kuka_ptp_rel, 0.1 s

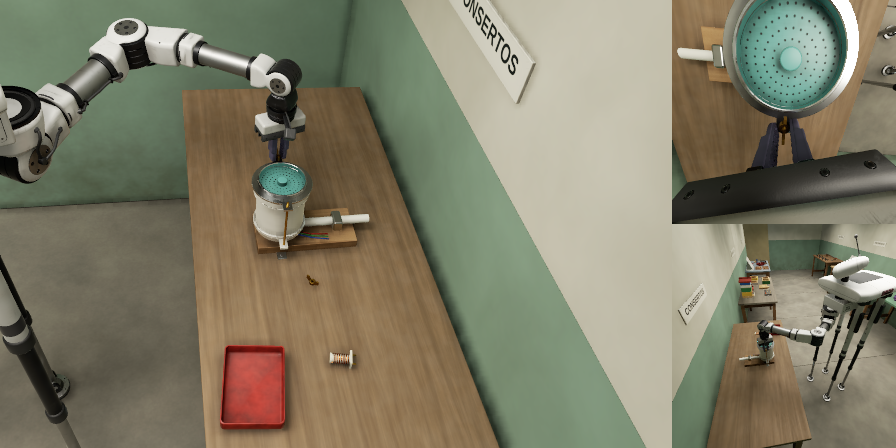R joints -37 100 89 90 81 92 40, 788 -79 209, 0 1 -100, -100 6 0, 17. Torso joints 676. Base. Camera 182 -1041 1200, 45 52 -73, 83 -54 13

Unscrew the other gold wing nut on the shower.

GRIP(0.0)
